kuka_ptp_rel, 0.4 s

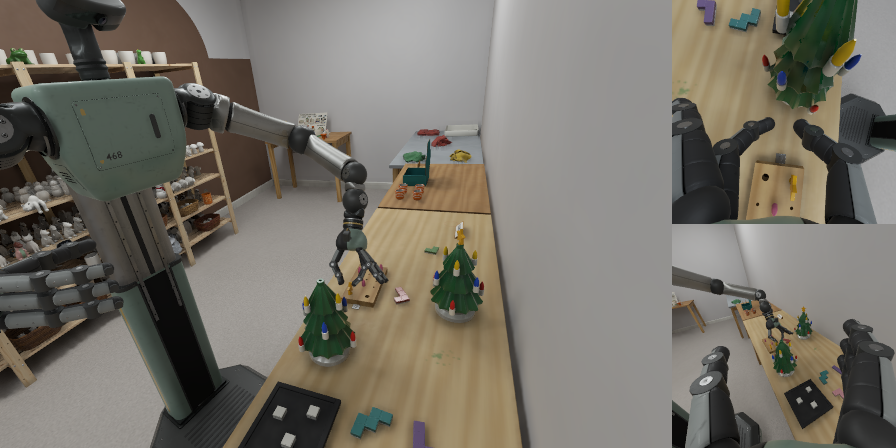R joints 21 64 -7 94 -63 50 132, 534 -281 492, 22 97 -11, 97 -23 -3, 126, tips 0 -75 145, 23 74 147, 0 74 147, -23 74 147. L joints 51 50 -68 77 -55 8 123, 585 234 157, 16 -55 -82, -96 -29 0, 21, tips 0 20 145, 23 -98 133, 0 -18 147, -23 -103 129. Torso joints 924. Base. Camera 1010 -387 688, -53 73 -42, 83 55 -9

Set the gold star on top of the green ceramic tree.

R: PTP_REL {A1 0.11, A2 -0.02, A3 -0.18, A4 -0.14, A5 -0.02, A6 0.02, A7 -0.11}
L: PTP_REL {A1 -11.64, A2 7.30, A3 5.35, A4 12.66, A5 12.81, A6 -9.74, A7 14.44}
L: GRIP(34.9)
L: SET_thumb({thumb_x 0.0, thumb_y 5.2, thumb_z 0.0})
L: SET_middle({middle_x 0.0, middle_y -4.5, middle_z 0.0})
